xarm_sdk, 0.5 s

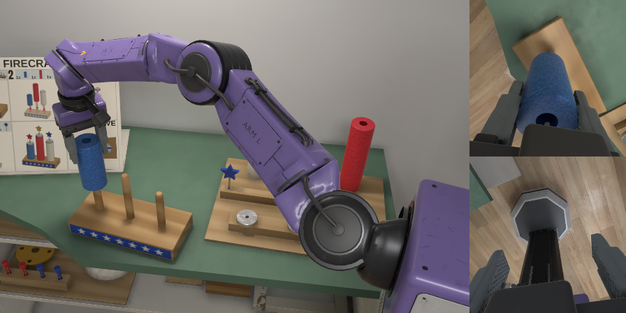R 325 -108 362, 0 0 -100, 0 -100 0, 94. L 271 798 215, 0 0 -100, 80 -59 0, 54. Base. Camera -399 226 894, 73 26 -64, 36 -93 3
right.set_servo_cartesian([325.1, -108.2, 362.4, -180.0, 0.1, 0.0])
right.set_gripper_position(850)
left.set_servo_cartesian([271.4, 797.5, 214.6, 179.8, 0.0, 53.5])
left.set_gripper_position(487)
base.move(0.0, 0.0, 0.0)

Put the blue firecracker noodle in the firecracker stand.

right.set_servo_cartesian([325.0, -108.3, 362.4, -180.0, 0.1, 0.0])
left.set_servo_cartesian([270.9, 796.1, 180.8, 179.8, 0.0, 53.6])
left.set_gripper_position(389)
base.move(-0.1, 0.0, 0.0)
